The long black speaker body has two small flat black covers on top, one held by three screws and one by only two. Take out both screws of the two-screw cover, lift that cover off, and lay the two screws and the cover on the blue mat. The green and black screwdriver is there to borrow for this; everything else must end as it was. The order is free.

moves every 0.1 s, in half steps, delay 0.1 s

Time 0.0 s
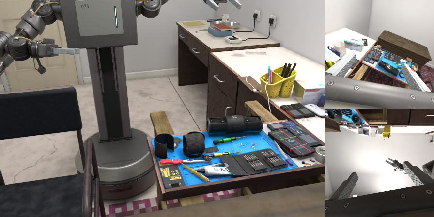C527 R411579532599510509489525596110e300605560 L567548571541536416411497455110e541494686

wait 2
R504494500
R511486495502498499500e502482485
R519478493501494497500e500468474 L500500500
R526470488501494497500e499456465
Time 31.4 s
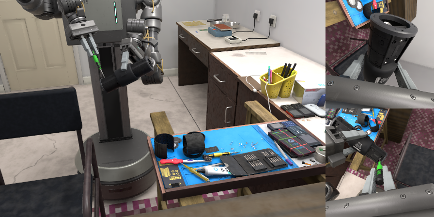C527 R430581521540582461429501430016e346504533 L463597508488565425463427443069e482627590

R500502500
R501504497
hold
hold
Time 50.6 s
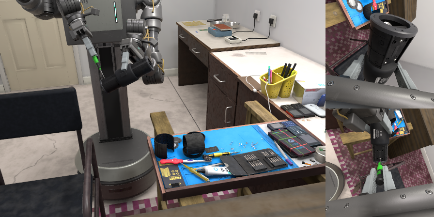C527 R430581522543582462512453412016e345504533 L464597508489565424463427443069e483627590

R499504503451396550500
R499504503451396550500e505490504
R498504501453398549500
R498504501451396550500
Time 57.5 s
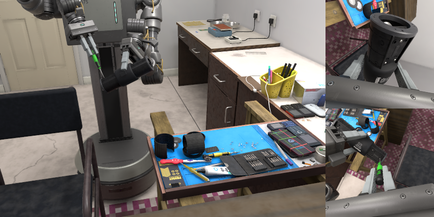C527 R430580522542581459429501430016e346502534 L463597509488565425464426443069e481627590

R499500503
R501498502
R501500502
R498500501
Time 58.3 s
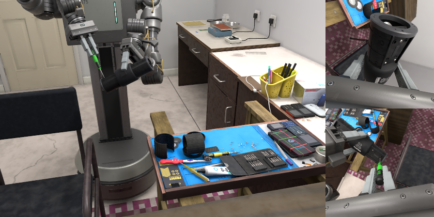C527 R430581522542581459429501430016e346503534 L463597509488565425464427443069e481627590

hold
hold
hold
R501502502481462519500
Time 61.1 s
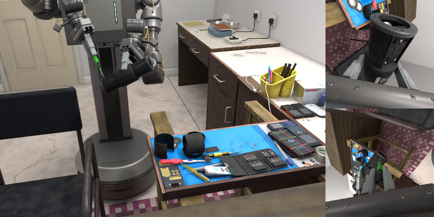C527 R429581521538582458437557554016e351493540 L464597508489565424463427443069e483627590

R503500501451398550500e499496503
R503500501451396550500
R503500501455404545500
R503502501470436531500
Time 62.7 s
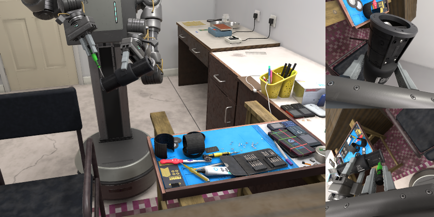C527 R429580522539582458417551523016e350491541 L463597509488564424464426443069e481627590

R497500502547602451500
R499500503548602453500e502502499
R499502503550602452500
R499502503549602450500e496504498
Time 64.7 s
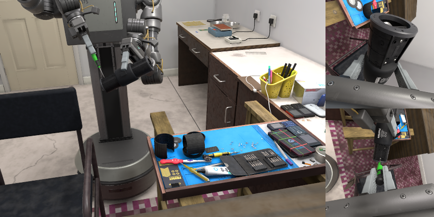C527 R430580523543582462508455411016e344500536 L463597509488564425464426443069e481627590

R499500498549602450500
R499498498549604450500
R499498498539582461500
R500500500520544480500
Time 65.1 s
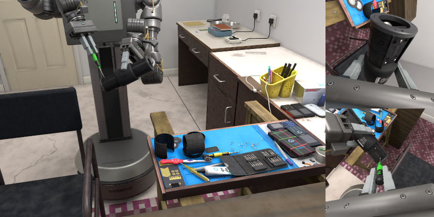C527 R429580522542581459438493422016e345500535 L463597509488564425464426443069e481627590

R500500500507514493500
hold
hold
R502500499
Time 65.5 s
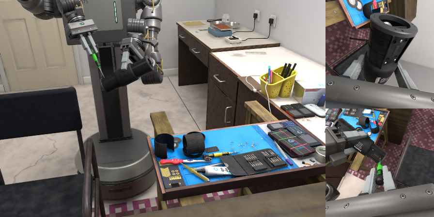C527 R429580522542581459429501429016e345501535 L463597509488565425464426443069e481627590

R503502498
R502504499
R497504499
R498500501
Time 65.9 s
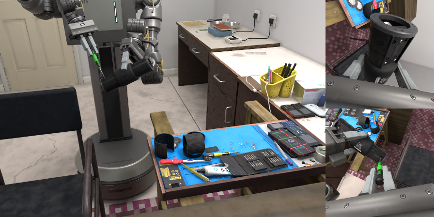C527 R430580522542581459429501429016e346501535 L463597509488565425464426443069e481627590

R501498502
R501500502
hold
hold
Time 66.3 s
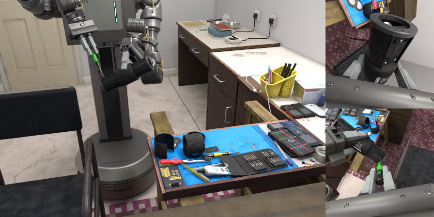C527 R430580522542581459429501429016e346501535 L463597509488565425464426443069e481627590

R501498502
R499500503
hold
R500502500
R502502499
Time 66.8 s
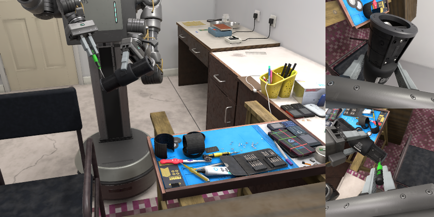C527 R430580522542581459429501429016e346501535 L463597509488565425464426443069e481627590

hold
hold
hold
R501502502483462518500e499496503
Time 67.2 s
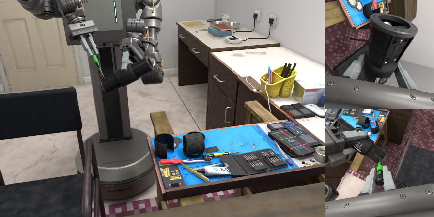C527 R430581522542581459429501429016e346502535 L464597508488565425463427443069e482627590

R503502501464424537500
R503504501454402546500
R502504503452398547500
R502504503452396547500e498496504
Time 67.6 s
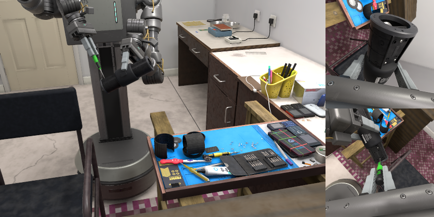C527 R430581522543581461474470408016e346501535 L464597508489565424463427443069e482627590

R500504504452398547500
R500502504452398547500
R499502503451396550500
R498504501451396550500e508490505
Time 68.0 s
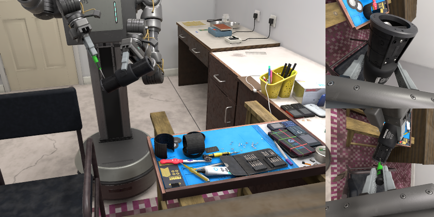C527 R430581522542583463548445431016e345500536 L464597509489565425463427443069e482627590

R498504501453398549500
R499504503453398549500
R499504503451396550500
R498504501453396549500e510486508
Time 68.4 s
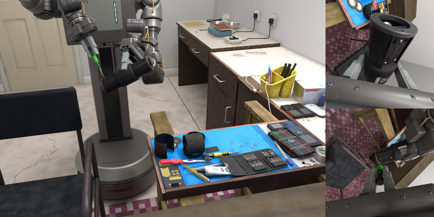C527 R430582522540584464590457500016e347498537 L464597508489565425463427443069e482627590

R497504499453396549500
R497502499451396550500
R497502499450396548500
R497502499453398549500e510488508
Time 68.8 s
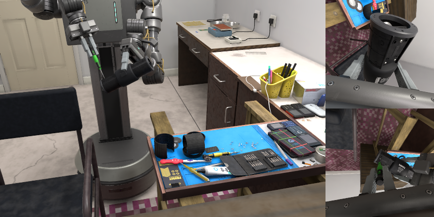C527 R429582522538585463573498568016e349495538 L464597508489565424463427443069e483627590

R497502499453398549500
R499502498451398550500
R499502498451396550500e509490506
R499502498451398550500
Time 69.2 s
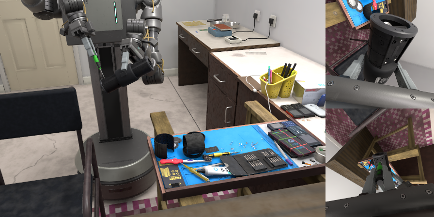C527 R429582522537584460508540591016e351493540 L464597508489565424463427443069e482627590

R501500497453398549500
R501500497453398549500e505496504
R501500497453398549500
R502502499451396550500
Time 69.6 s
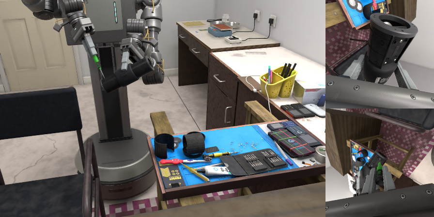C527 R429581521538583458437556554016e352491541 L464597508489565424463427443069e483627590

R503502501450398548500
R503502501450398548500e498496501
R503500501454402546500
R500500500470436531500
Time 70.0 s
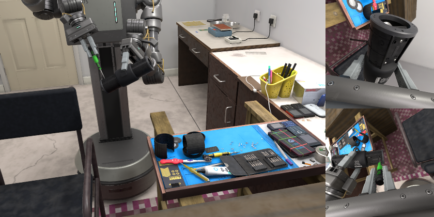C527 R430581521540581457408536481016e351491541 L464597508489565424463427443069e483627590

R500502500488472515500
hold
hold
R501502502500500500500
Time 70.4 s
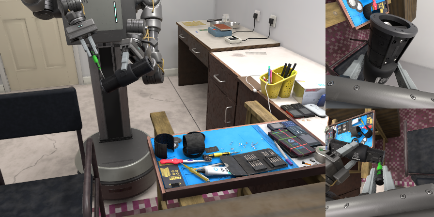C527 R430581521541581458411524460016e350491541 L464597508489565424463427443069e483627590

hold
R500502500
R498498501
R496492505
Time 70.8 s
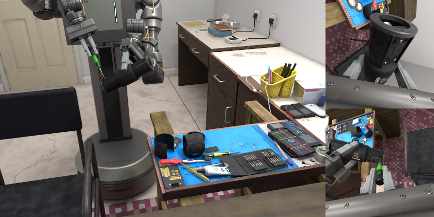C527 R430581521541581458412524460016e350491541 L464597508489565424463427443069e482626590

R494488506511522491500
R493490504528558473500
R495496503542588459500e503496505
R497500502548600453500
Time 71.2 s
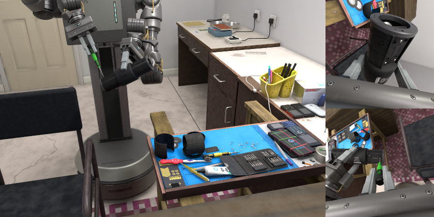C527 R429579522540581458408537486016e350490542 L463596509488564424464426443069e481627590

R498500501547602451500
R498500501547602451500e503500498
R498502504547602451500
R498502504550602452500
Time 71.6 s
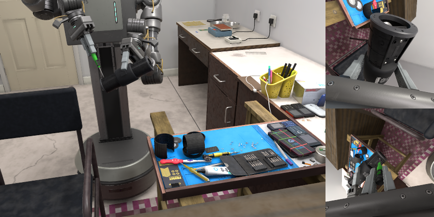C527 R428580522537583458440556557016e351490542 L463597509488564425464426443069e481627590

R499502503550602452500e498506497
R498500501547602451500
R499500503547602451500
R500500504549604450500
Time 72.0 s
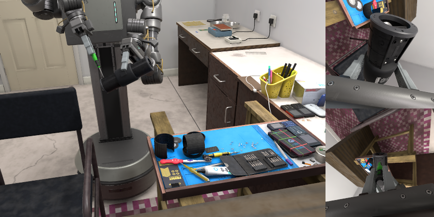C527 R428580523537584460511538592016e350490541 L463597509488565425464426443069e481627590

R502500503550602452500e492508495
R502500503548602453500
R502498503548602453500
R502498503547602451500
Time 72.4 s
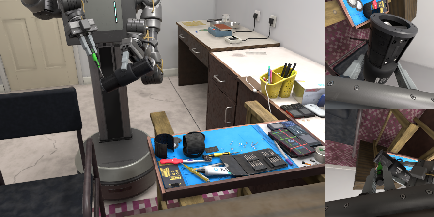C527 R428580523537585463576495565016e349492540 L463597509488565425464426443069e481627590

R503498501549602450500e488512493
R503498501549602450500
R503498501548602453500
R503498501550602452500
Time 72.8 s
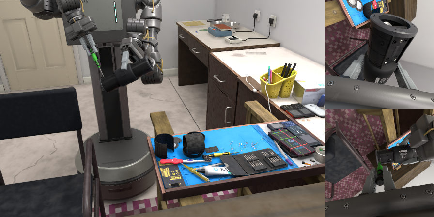C527 R429580523541584464589455496016e346495539 L463597509488564425464426443069e481627590

R502498499550604452500e492508495
R500498500549602450500
R500498500547604451500
R502500499548602453500e501506497
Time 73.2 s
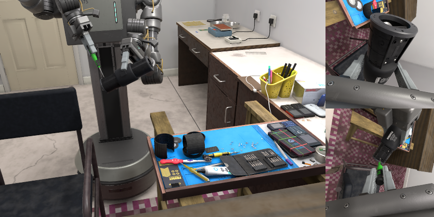C527 R429580523543583463544445429016e345497537 L463597509488565425464426443069e481627590

R502500496550602452500
R501498497550602452500
R499498498547602451500e503500498
R497498499549604450500
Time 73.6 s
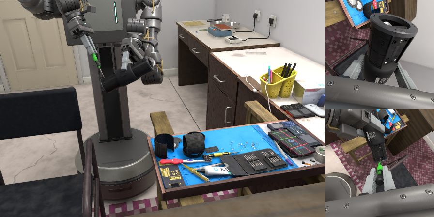C527 R429579522543582461471472409016e345499537 L463597509488565425464426443069e481627590

R497500499539582461500
R500500500522544479500
R500500500507514493500
hold
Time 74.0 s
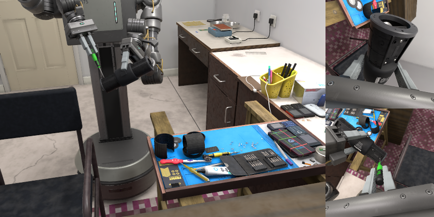C527 R429580522542581459429501429016e346499536 L463597509488564425464426443069e481627590

hold
R503500501
R505502497
R503504498
R497504499
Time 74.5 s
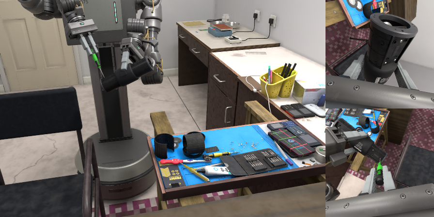C527 R430580522542581459429501429016e346499536 L463597509488565425464426443069e481627590

R498502501
R501498502500502500500
R501498502
R499500503
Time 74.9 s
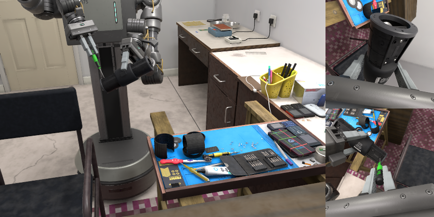C527 R429580522542581459429501430016e346500536 L463597509488565425464426443069e481627590

R499500503
R501500502
R499500503
R498500501
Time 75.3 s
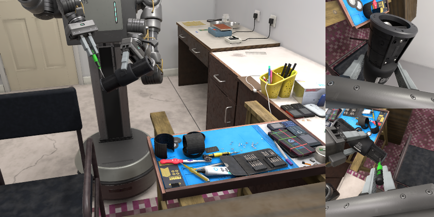C527 R430580522542581459429501430016e347500536 L463597509488565425464426443069e481627590

R500502500
R501502497
hold
hold
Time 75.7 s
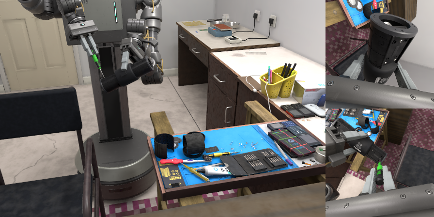C527 R430581522542581459429501430016e346500536 L463597509488565425464427443069e482627590

hold
hold
hold
R501502502481460519500e499496503
R504502502464422537500
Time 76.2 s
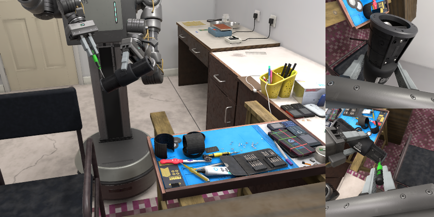C527 R430581522542581459429501430016e346500536 L463597508489565424464427443069e482627590

R504504502454402546500
R504504502452398547500e498498501
R501504502452396547500
R500504504453396549500
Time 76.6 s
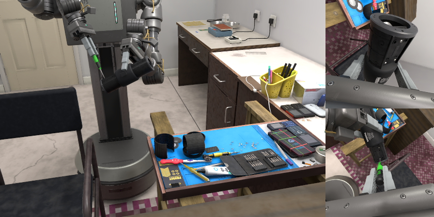C527 R430581522543581461483465408016e346500536 L464597508489565424463427443069e482627590

R500504504452398547500
R500504504452398547500e508490505
R499504503451396550500
R499504503453398549500
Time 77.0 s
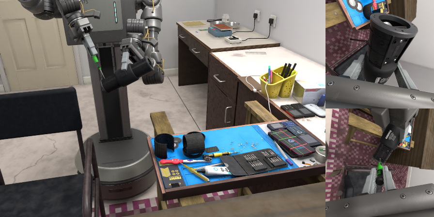C527 R430581522542583463556444438016e346498537 L464597508489565425463427443069e482627590

R499504503453398549500
R498504501453396549500e512488507
R497504499453396549500
R498504501453396549500
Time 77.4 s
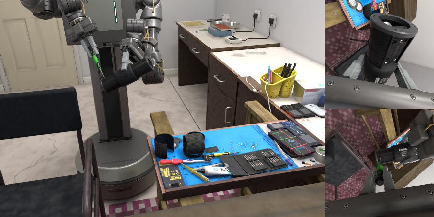C527 R430581522540584464592461509016e348496538 L464597508489565425463427443069e482627590

R498502501452398547500
R497502499451398550500e514486510
R497502499453398549500
R499502498453398549500e513486509
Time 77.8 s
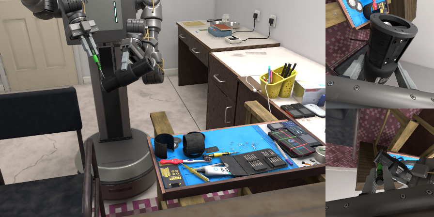C527 R429581522538585462567503574016e350493539 L464597508489565424463427443069e482627590

R499502498451396550500
R499502498451398550500
R499502498451396550500e509494506
R501502497451396550500
